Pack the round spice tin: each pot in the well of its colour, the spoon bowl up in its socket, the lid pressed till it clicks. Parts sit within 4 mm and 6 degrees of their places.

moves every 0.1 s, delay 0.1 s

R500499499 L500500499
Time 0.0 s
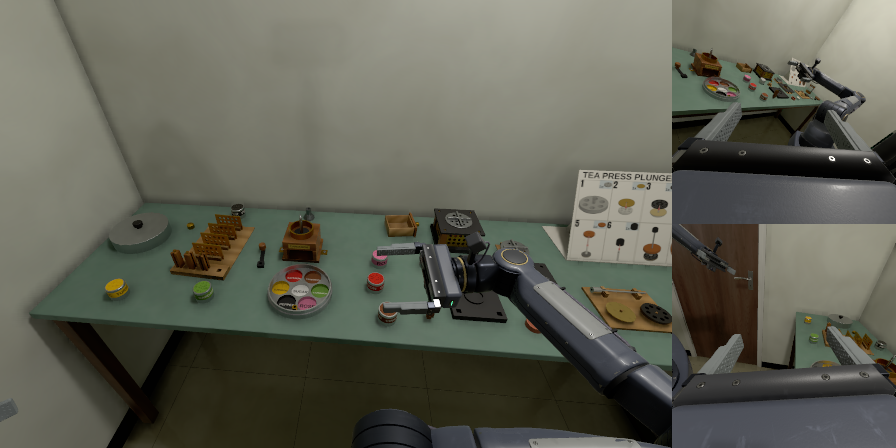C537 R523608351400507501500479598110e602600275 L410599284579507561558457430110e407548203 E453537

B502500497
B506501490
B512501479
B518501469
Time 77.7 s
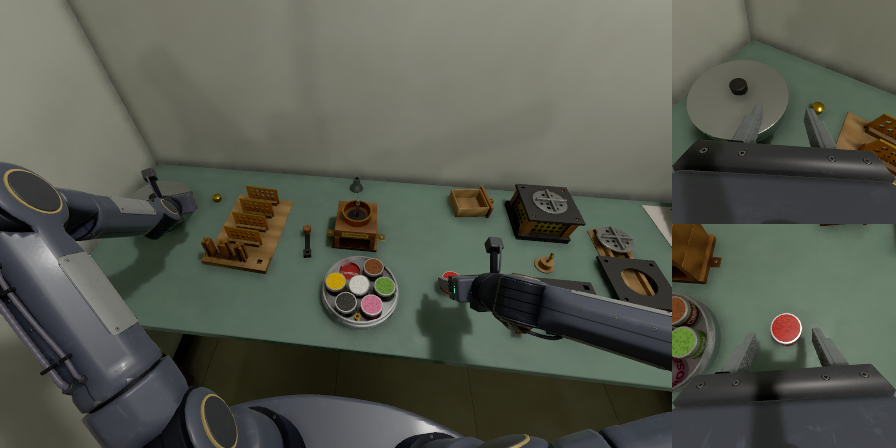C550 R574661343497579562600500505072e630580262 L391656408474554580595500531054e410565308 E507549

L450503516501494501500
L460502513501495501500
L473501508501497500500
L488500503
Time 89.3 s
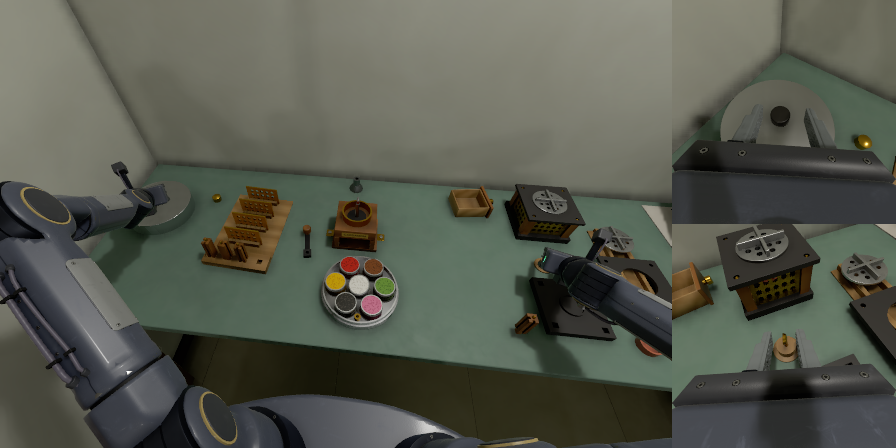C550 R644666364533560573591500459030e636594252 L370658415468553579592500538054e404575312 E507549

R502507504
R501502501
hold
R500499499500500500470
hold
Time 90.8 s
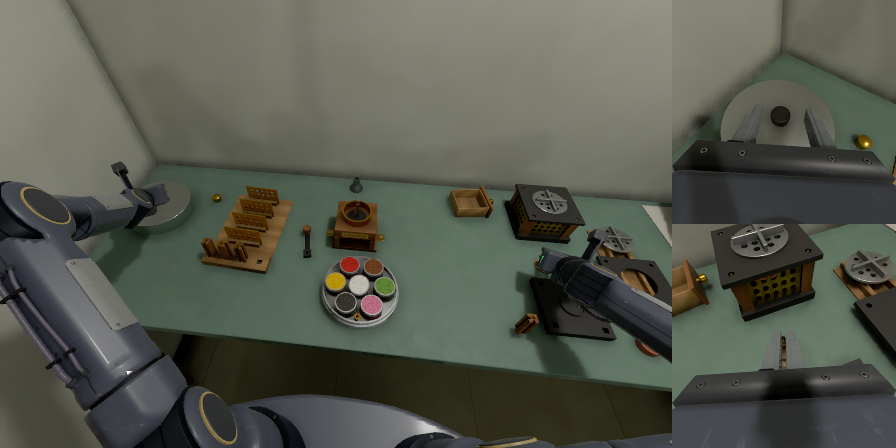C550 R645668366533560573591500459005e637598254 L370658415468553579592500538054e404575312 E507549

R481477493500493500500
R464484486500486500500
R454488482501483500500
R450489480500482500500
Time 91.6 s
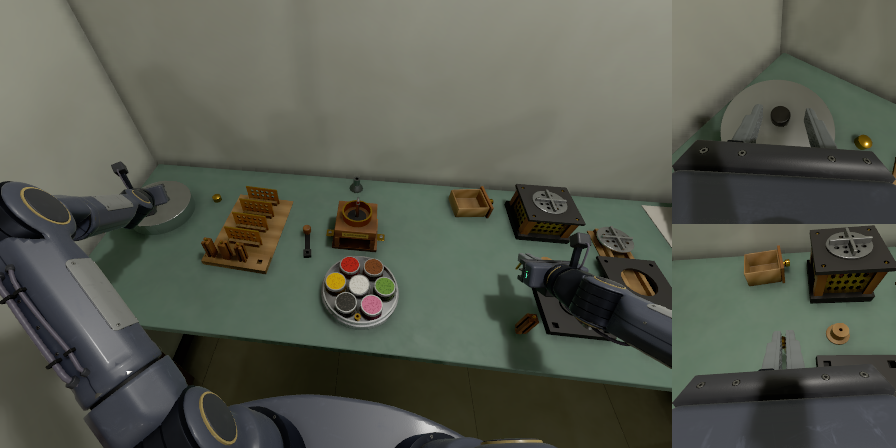C550 R613656355502560580600500498005e632581244 L370658415468553579592500538054e404575312 E507549

R449495479500481501500
R449496479500481501500
R449497478500481500500
R449498478500481500500
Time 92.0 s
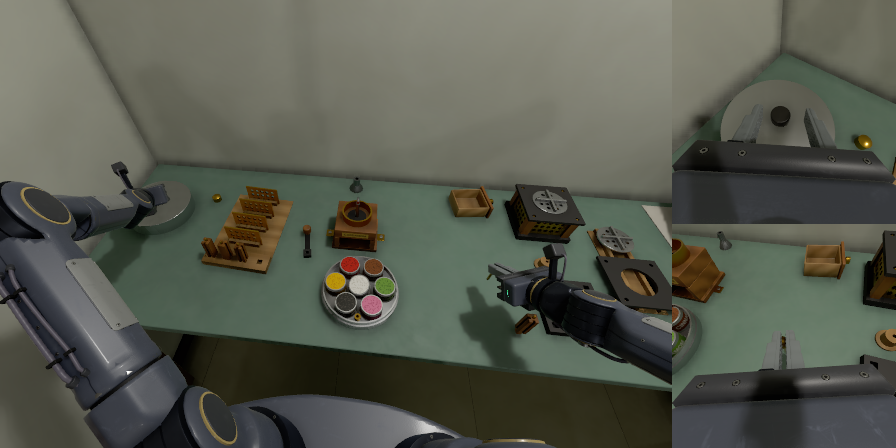C550 R591654346479560578597500526005e629576241 L370658415468553579592500538054e404575312 E507549

R449499478500481500500
R449499478500480500500
R450500477500480501500
R451500477500481501500
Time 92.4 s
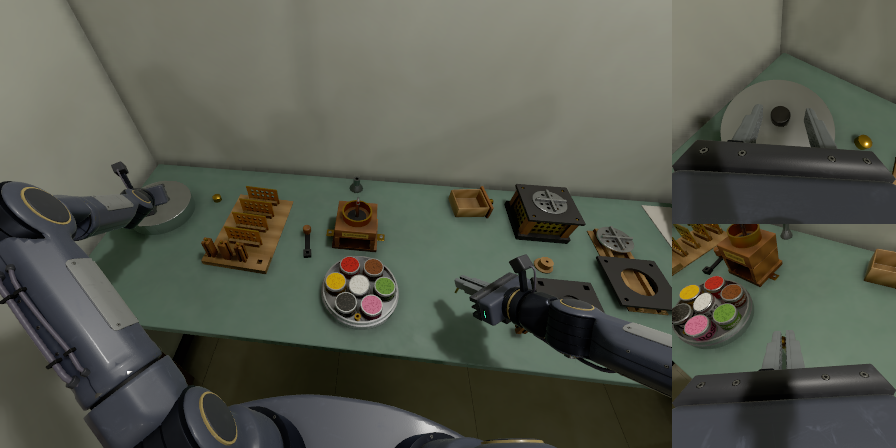C550 R567654336456560567584500555005e628572244 L370658415468553579592500538054e404575312 E507549

R450499477500481500500
R450499477500481500500
R450500476500481500500
R450499476500481500500
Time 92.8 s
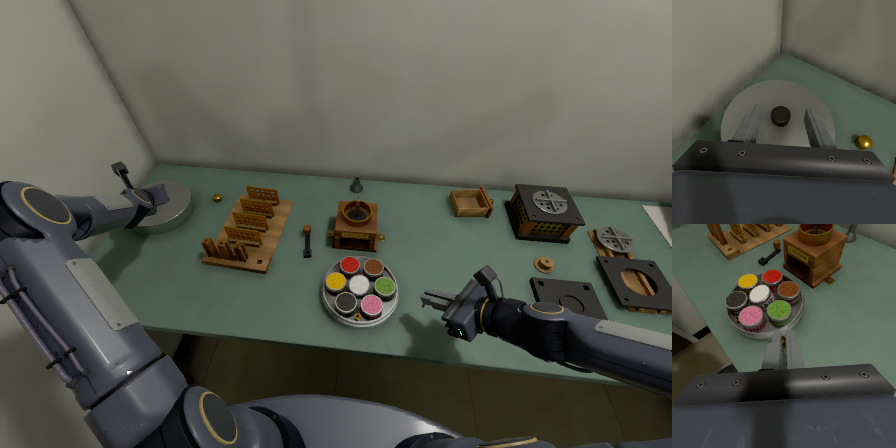C550 R548654328441559554568500574005e627572250 L370658415468553579592500538054e404575312 E507549

R452499476500481500500
R452499476500481500500
R460499480500485500500
R470499484500488500500
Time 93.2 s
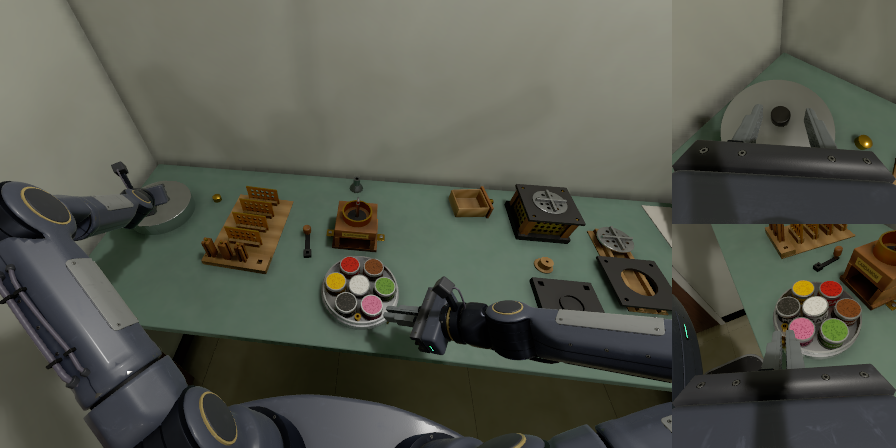C550 R525654317428560535543500590005e624572268 L370658415468553578592500538054e404575312 E507549

R484500490500493500500
R495500496
hold
hold
R500499499
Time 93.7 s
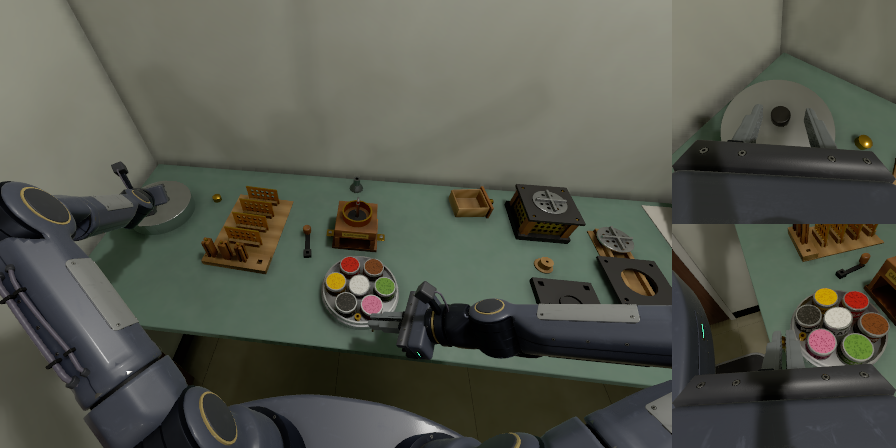C550 R521654315426560530538500593005e622572272 L370658415468553579592500538054e404575312 E507549

R499499501
R493500511
R487503522
R484506528
R485510525
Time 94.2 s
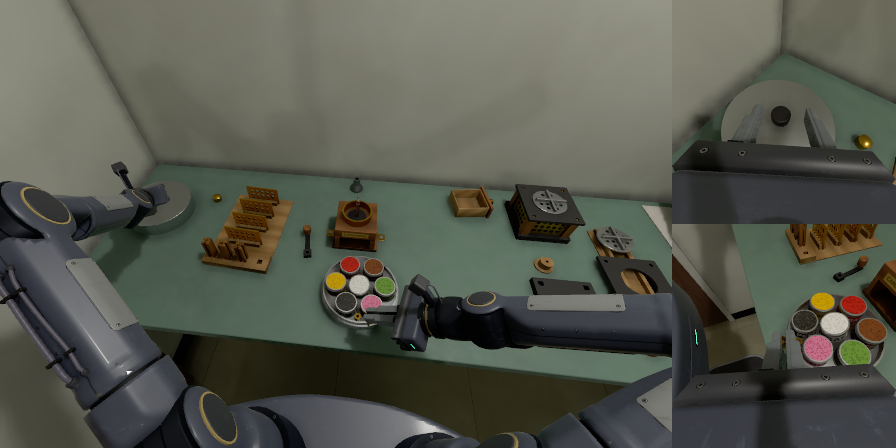C550 R518654320426560530538500593005e620573278 L370658415468553579592500538054e404575312 E507549

R491514515
R498517504
R501511499
R501504499
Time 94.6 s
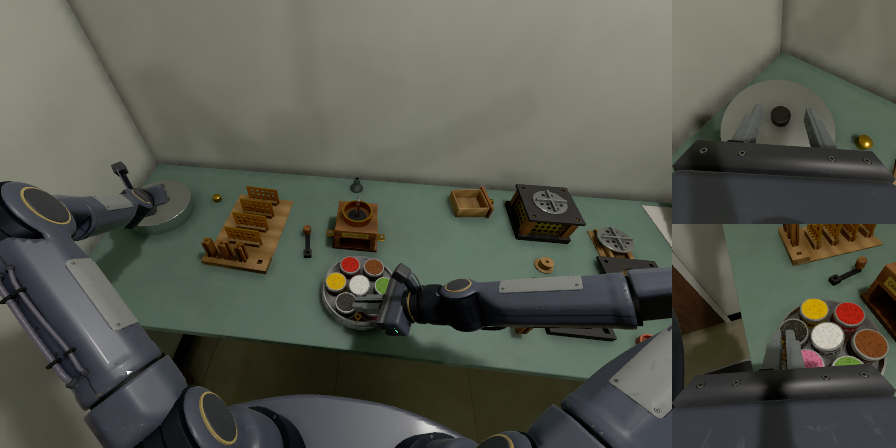C550 R514660327426560530538500593005e618580289 L370658415468553579592500538054e404575311 E507549

hold
hold
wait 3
R502499499
hold
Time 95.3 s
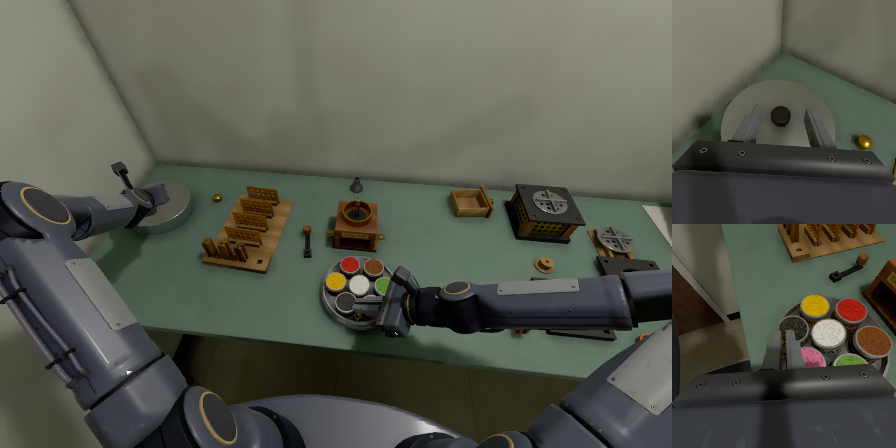C550 R514661327426560531538500593005e619582289 L370658415468553579592500538054e404575311 E507549

R501500499
hold
hold
R500501499
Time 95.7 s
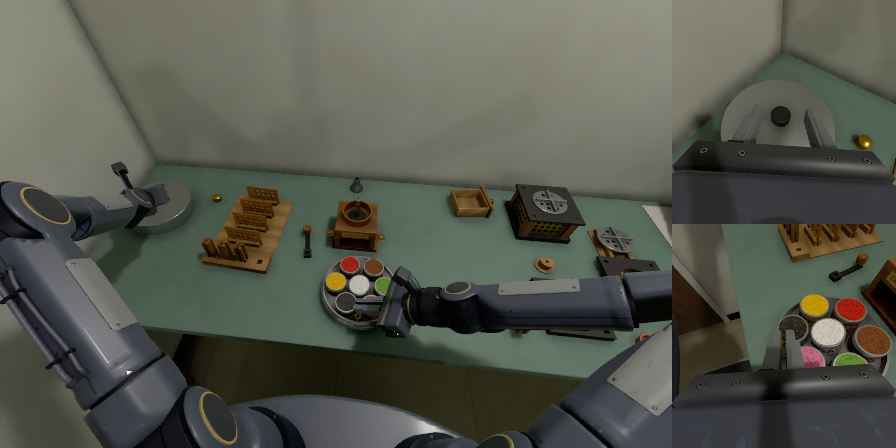C550 R514661327426560531538500593005e619582289 L370658415468553579592500538054e404575311 E507549

R500502498
R500504498
R500505499
hold
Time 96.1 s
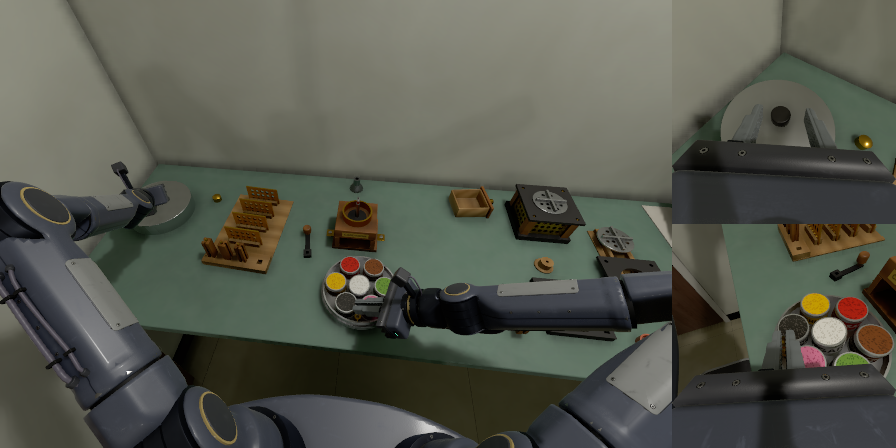C550 R514662327426560530538500593005e619583290 L370658415468553579592500538054e404575311 E507549

hold
hold
R500503499
R500507499
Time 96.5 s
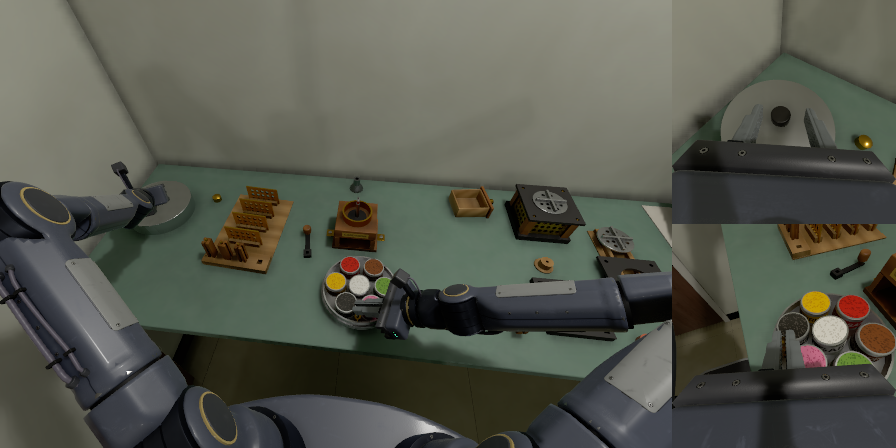C550 R514664327426560531538500593005e620585290 L370658415468553579592500538054e404575312 E507549

R501509499
R501508499
hold
R500501499
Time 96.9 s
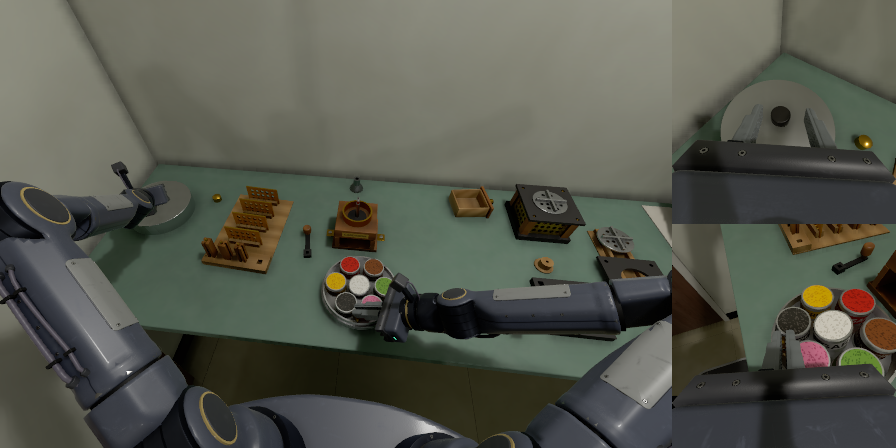C550 R514667327426560530538500593005e621589291 L370658415468553579592500538054e404575311 E507549

hold
hold
R501500499500500501510
R501500499500500501505
R501499499500500500500
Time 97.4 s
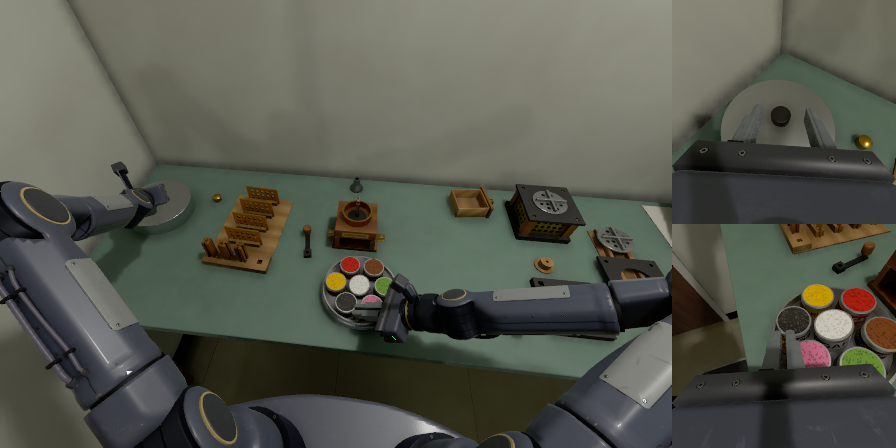C550 R514667327425559530538500593005e621590291 L370658415468553579592500538054e404575311 E507549

R500499499
R500495499
R500488499
R500481499
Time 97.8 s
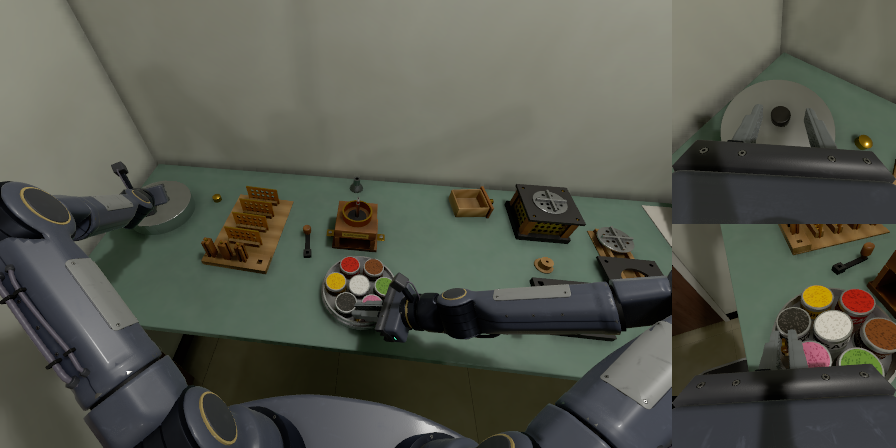C550 R514666327426560530538500593010e621589291 L370658415468553579592500538054e404575311 E507549

R500476499
R503479509500500500490
R506490526
R509499540
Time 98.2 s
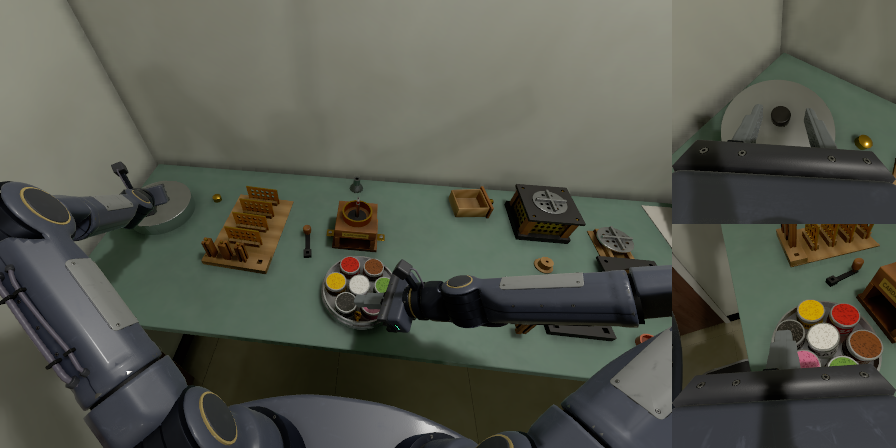C550 R515658330426560530538500593000e617577288 L370658415468553579592500538054e404575312 E507549

R511502546
R509506536
R505514521
R502517507
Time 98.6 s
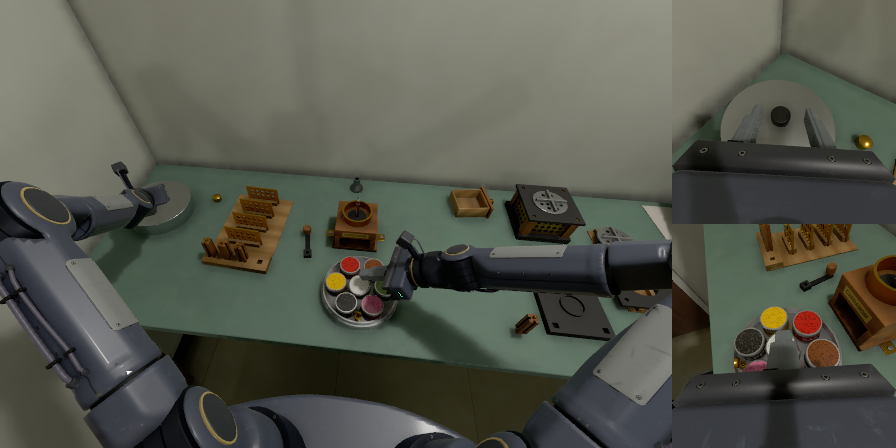C550 R518660346426560530538500593000e611574293 L370658415468553578592500538054e404575311 E507549

R502514501
R500508498
R498504497
R498503497
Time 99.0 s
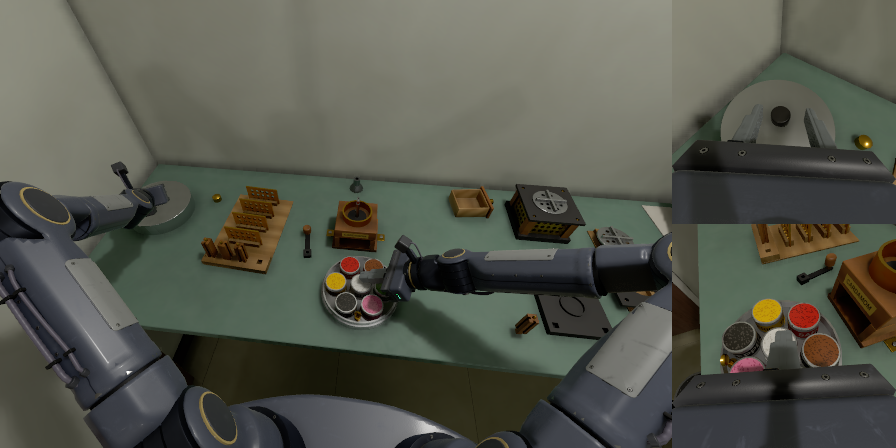C550 R518665347426560530538500593000e612579296 L370658415468553579592500538054e404575311 E507549

R501504499
R502500500
R502493500
R501488500
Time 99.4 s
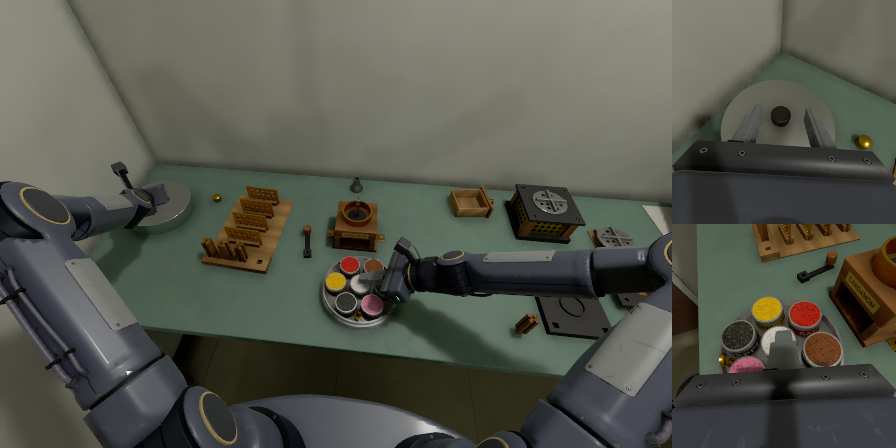C550 R518666347426560530538500593000e613581297 L370658415468553579592500538054e404575311 E507549

R501487499
R501489499
hold
hold
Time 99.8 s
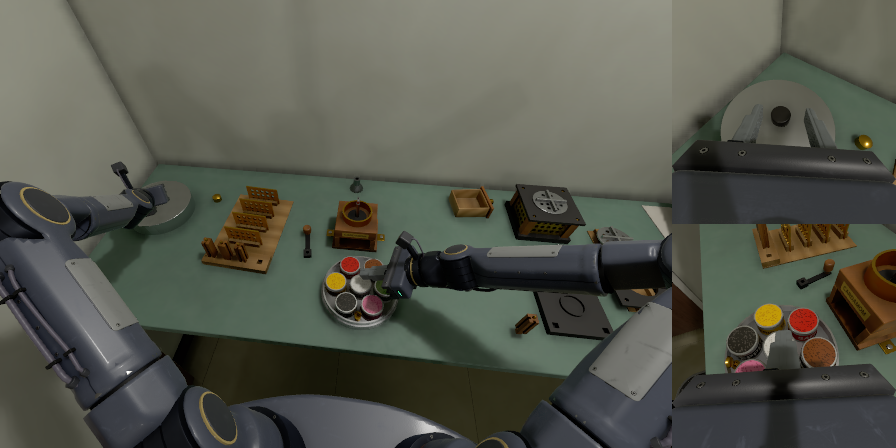C550 R519661348426560530538500593000e611576295 L370658415468553579592500538054e404575311 E507549

hold
R501482500 L497506503
R502467500 L494514507
R508470499500506500500 L494518508
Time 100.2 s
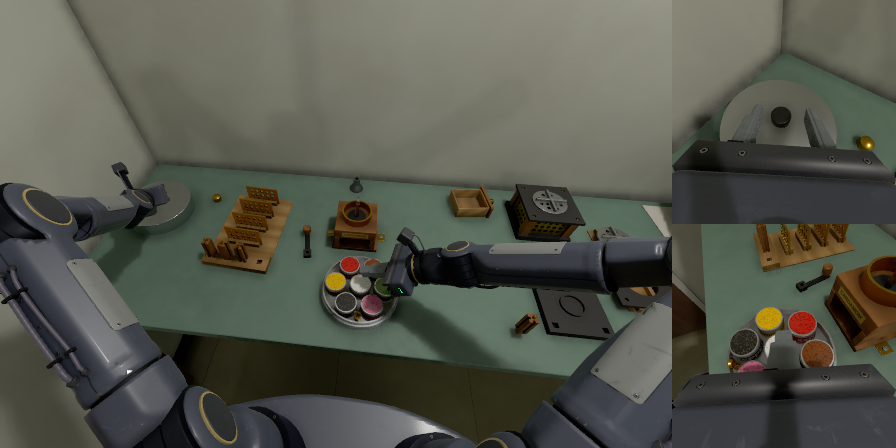C550 R519657348426560531538500592000e610573293 L369659416468553578592500538054e403576312 E507549

R517485498500512501540 L495516508
R524493498501516501540 L496513508500499501500
R525495499501517500540 L497510507500499501466
R526495499501518500540 L499506505500500500500
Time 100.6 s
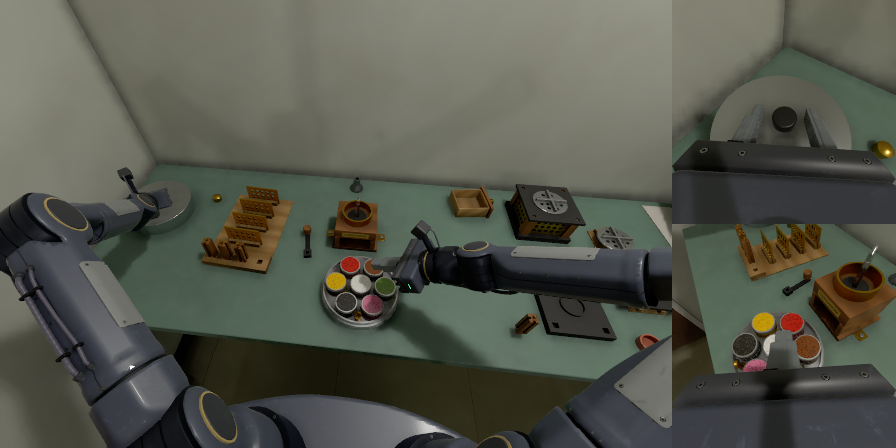C550 R527650347433559545556500583000e615568281 L367667420467553578592500539054e402585317 E507549

R526495498500518501540 L499502501
R527496497500518501540
R528497497501518500540e518513478
R529498497501518500540e516514480 L501499499
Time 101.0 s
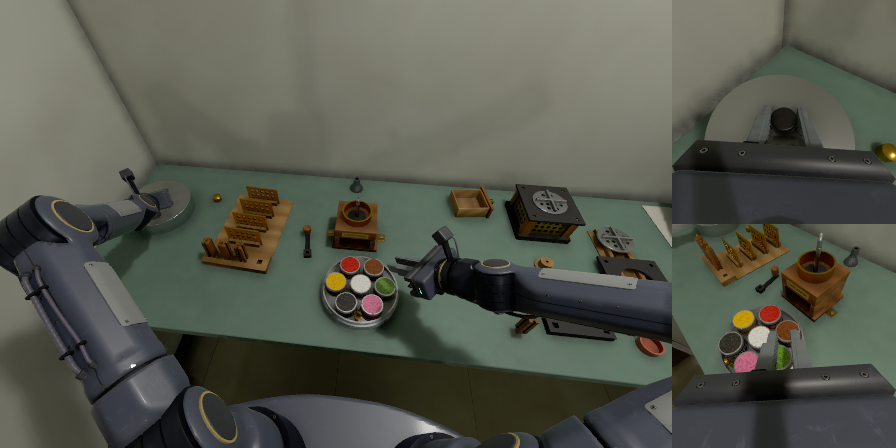C550 R537649347445559560574500567023e622572274 L367668421467553578592500538031e402586317 E507549

R528499498501518500527
R529500497500518501500
R529500497500518501500
R528501497501518500500
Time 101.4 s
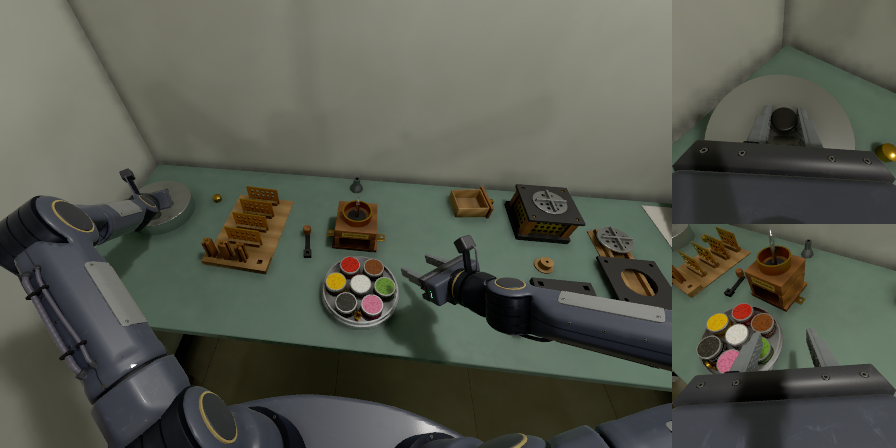C550 R551649346465558574590500543057e629579263 L367668421467553578592500538031e402586317 E507549

R526502496501517500500
R526502496501517500500
R525501497500517500500
R522501497500515500500
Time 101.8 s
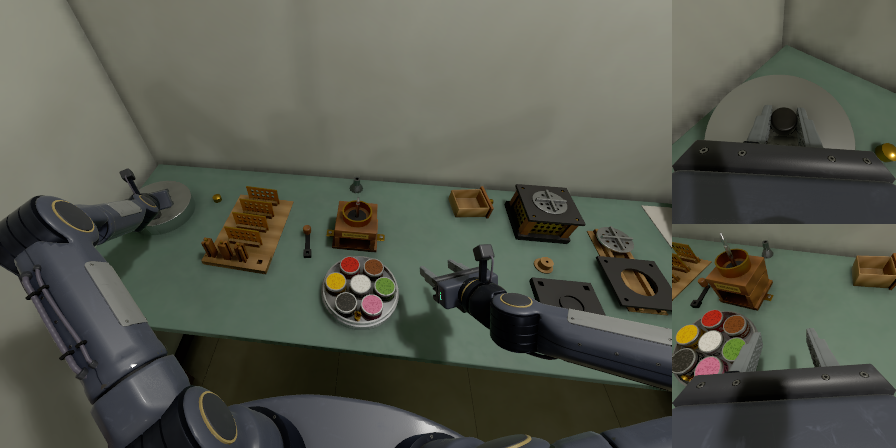C550 R560649345482557580598500522057e632583261 L367668421467553578592500538031e402586317 E507549

R517501497500512500500
R509501498
R503500499500502500500
hold
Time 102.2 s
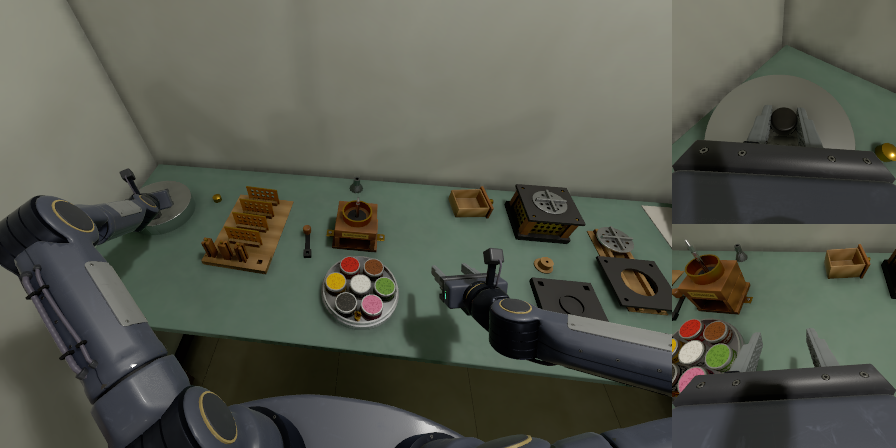C550 R566650344493557582600500508057e632585260 L367668421467553578592500538031e402586317 E507549

hold
hold
hold
R500500499
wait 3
L500491499
L503483498
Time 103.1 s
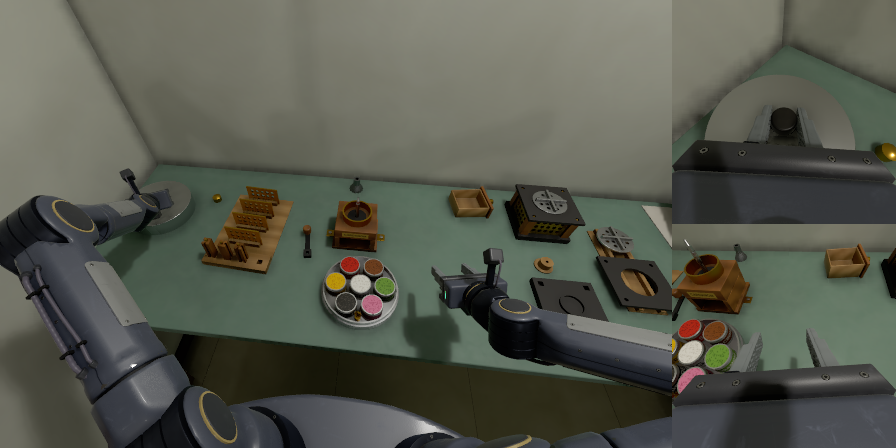C550 R566650344493557582600500508057e632585261 L367668421467553578592500538031e402586317 E507549

L516474492500504500500
L532470485500509500500
R500499498 L542467480500511501500
L545467480501512500500e502468474
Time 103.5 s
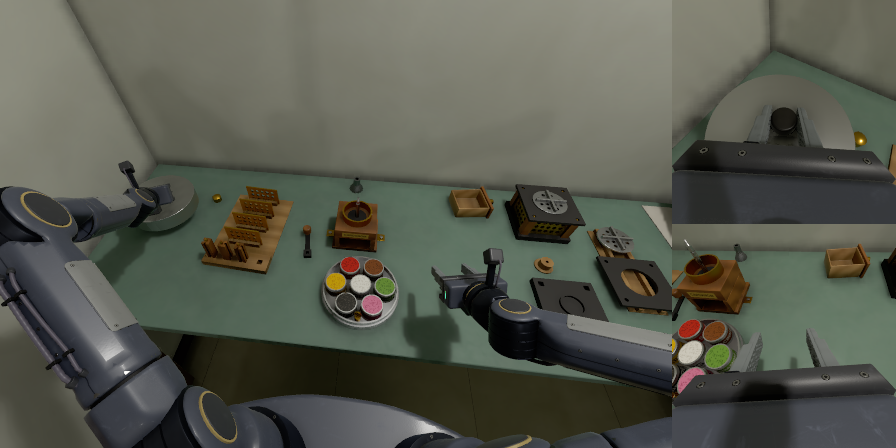C550 R566650344493557582600500508057e632585260 L376658417474553580595500531031e402577312 E507549

L547467480501512500500e503469473
L547467479500512500500
L548467478500512500500
L549469477500513500500
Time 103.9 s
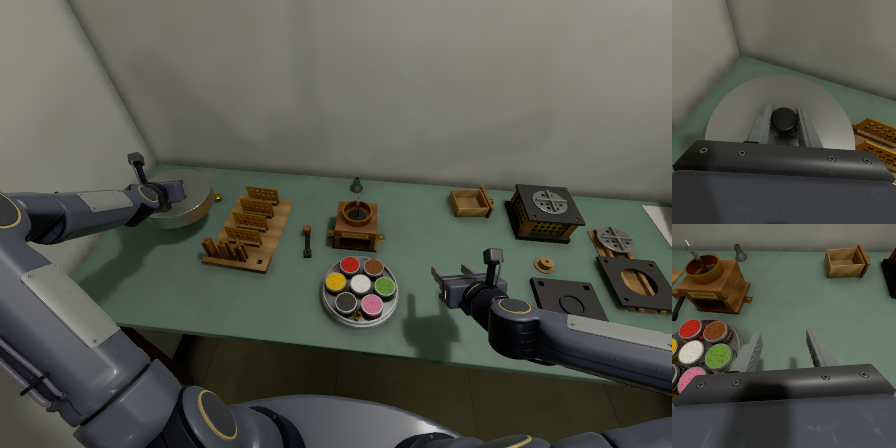C550 R566650344493557582600500508057e632584261 L395644408487553584599500514031e404564301 E507549

L549473477500513500500
L551477477500513500500
L553482476500514500500
L555486475500515500500
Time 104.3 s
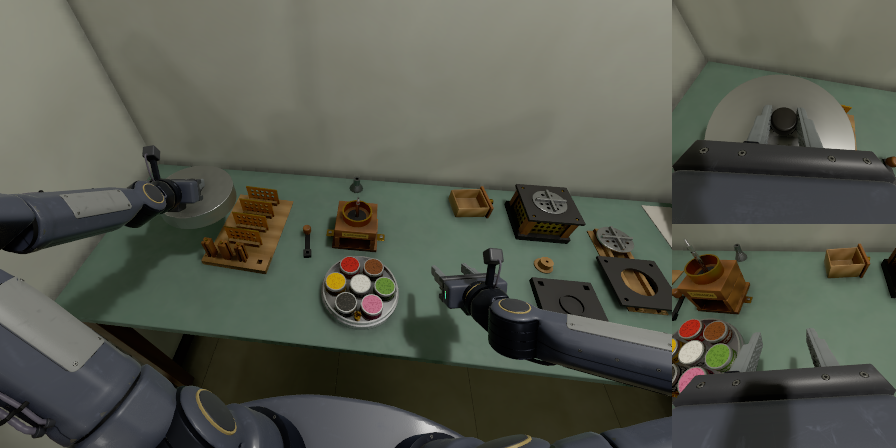C550 R566650344493557582600500508057e632585261 L416634399503553585600500496031e406555290 E507549

L556491474501515500500
L556495473501515500500
L555498473500514500500
L555499474500514499500
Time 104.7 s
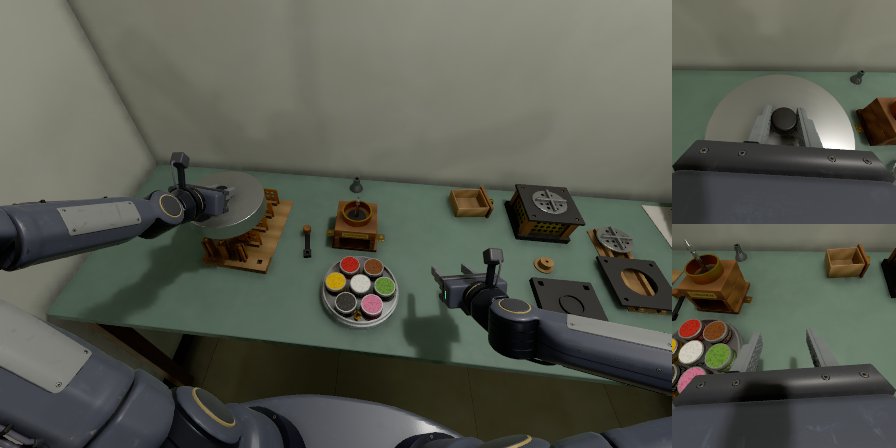C550 R566650344493557582600500508057e632585261 L442632387523553582596501473031e406551282 E507549

L557499474500515499500e504497499
L554499474500514500500e506496502
L554498473500514500500e507496504
L554499473500514500500
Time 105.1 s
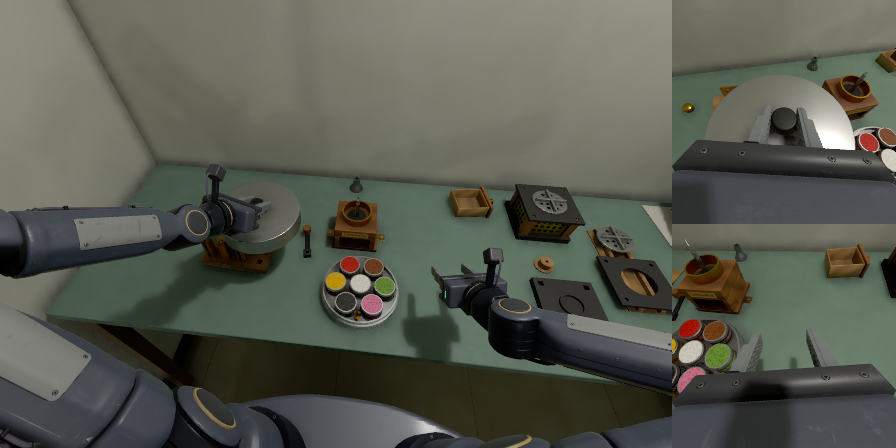C550 R566650344493557582600500508057e632584261 L462632377537553576590500456031e407550282 E507549

L555499472500515500500
L554500472500514500500
L553503473500514499500
L553507473500514499500
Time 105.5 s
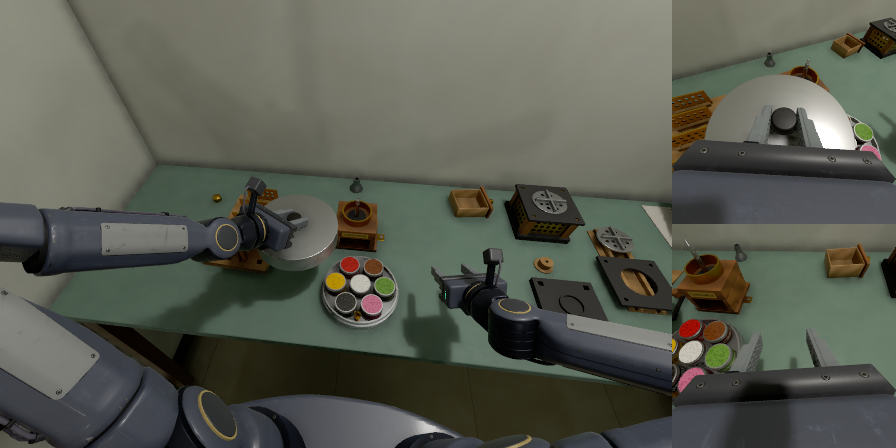C550 R566650344493557582600500508057e632585261 L485632365552553567579501438031e411548286 E507549

L553513472500515500500
L549518474500513500500
L546525475500512500500e520516543
L543530477500512500500e523521546
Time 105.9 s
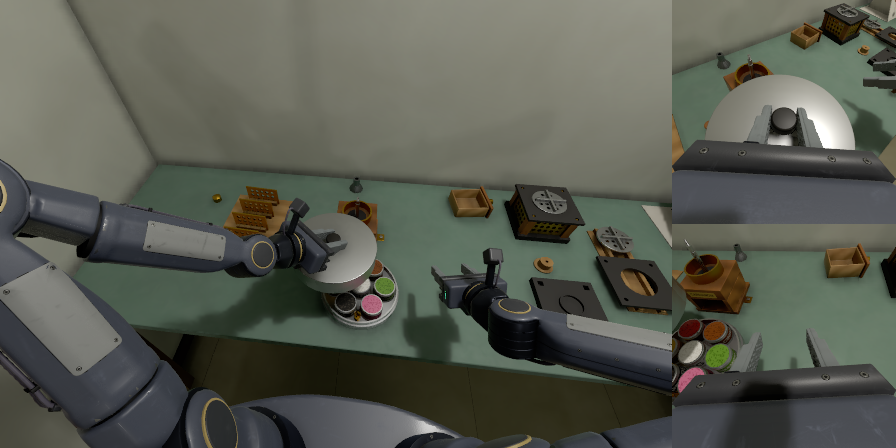C550 R566650344493557582600500508057e632585261 L507639354565553555565500424031e417552298 E507549

L535528481500510500500
L526523485500507500500
L513512491
L504504496
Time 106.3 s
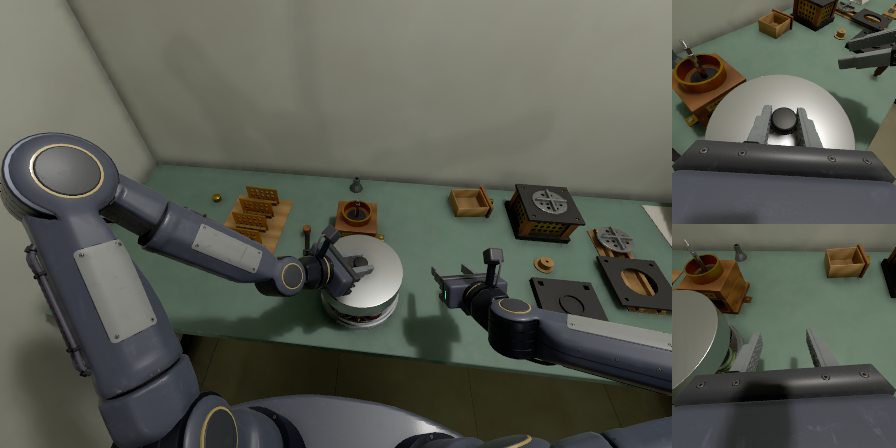C550 R566650344493557582600500508057e632584261 L521650347571553546554500416031e426560315 E507549

hold
hold
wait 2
L498499500
hold
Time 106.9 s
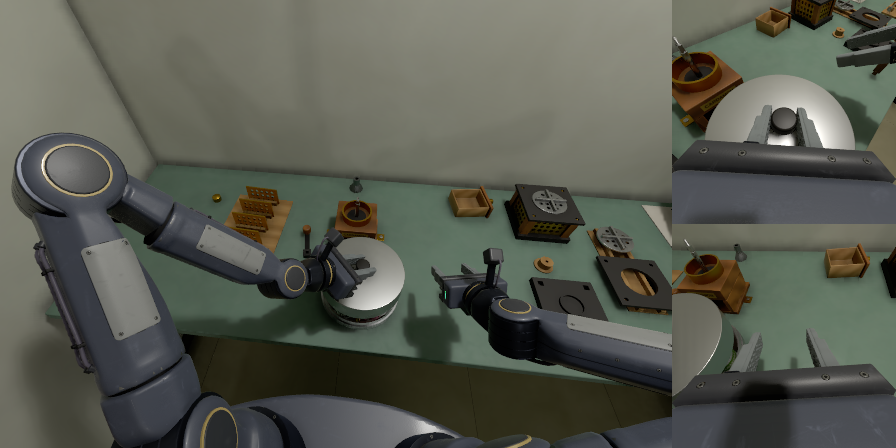C550 R566650344493557582600500508057e632584261 L521650347571553546554500416031e426561317 E507549

hold
hold
L499508499
L500517499
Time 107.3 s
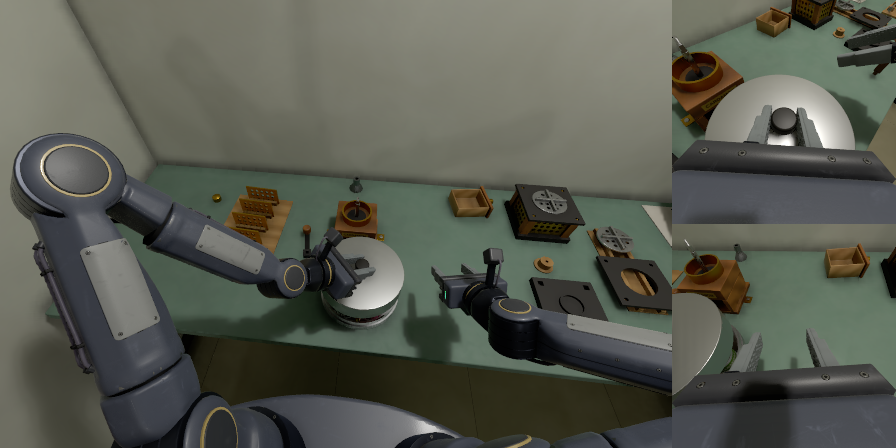C550 R566650344493557582600500508057e632584261 L521651347571553546554501416031e426561317 E507549

L500519500
L500516500
L499513499500501500500
L499511498
